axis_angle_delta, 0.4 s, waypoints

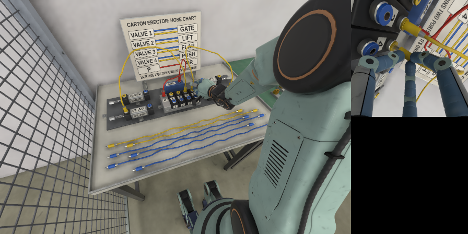R 554 -74 105, 90 17 -41, 42 1 91, 9, tips 0 -18 147, 10 4 146, -6 6 145. Base. Head -17 53. Camera 51 188 553, 58 -18 -80, -29 -96 0

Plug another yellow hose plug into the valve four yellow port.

position: -0.1 0.0 -0.8; rotation: -0.12 0.98 0.14 0.2; gripper: 0.0; thumb: 0.0 0.0 0.0; index: -1.1 -0.2 -0.5; middle: 1.2 -0.6 -0.8
base: 0.0 0.0 0.0
